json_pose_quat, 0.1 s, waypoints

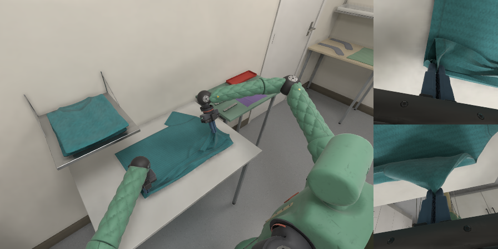R 682 -140 138, -50 4 -87, -7 -100 0, 3. L 671 363 41, 0 0 -100, -7 -100 0, 3. Base. Camera 127 569 990, 56 -49 -67, -66 -75 0
{"right": {"position": [0.682, -0.140, 0.138], "rotation": [0.011, -0.965, 0.032, 0.259], "gripper": 0.003}, "left": {"position": [0.671, 0.363, 0.041], "rotation": [0.000, -0.999, 0.035, 0.001], "gripper": 0.003}, "base": [0.000, 0.000, 0.000]}

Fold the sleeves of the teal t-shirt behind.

{"right": {"position": [0.718, -0.145, 0.128], "rotation": [0.012, -0.967, 0.032, 0.253], "gripper": 0.001}, "left": {"position": [0.676, 0.363, 0.041], "rotation": [0.000, -0.999, 0.035, 0.008], "gripper": 0.000}}
